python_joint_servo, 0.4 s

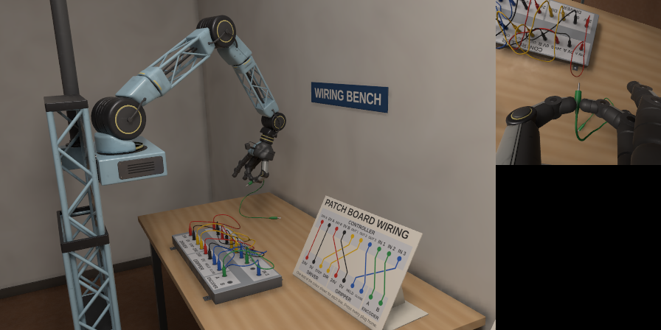R joints -18 53 -1 95 10 55 -90, 622 219 228, -41 2 -91, -16 98 9, 4, tips 0 -15 159, 30 95 176, 0 12 160, -30 94 176. Torso joints 744. Base. Camera -149 -1488 765, 39 89 -24, 91 -42 -5
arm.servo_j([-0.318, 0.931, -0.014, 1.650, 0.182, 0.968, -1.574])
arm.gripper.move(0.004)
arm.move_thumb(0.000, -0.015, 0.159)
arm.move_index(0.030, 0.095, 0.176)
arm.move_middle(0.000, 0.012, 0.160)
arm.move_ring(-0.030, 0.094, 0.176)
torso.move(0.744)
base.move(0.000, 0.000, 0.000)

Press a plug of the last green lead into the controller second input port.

arm.servo_j([-0.247, 0.814, -0.147, 1.864, 0.334, 0.622, -1.365])
arm.gripper.move(0.000)
arm.move_thumb(0.000, 0.001, 0.147)
arm.move_index(0.030, 0.094, 0.176)
arm.move_middle(0.000, -0.013, 0.143)
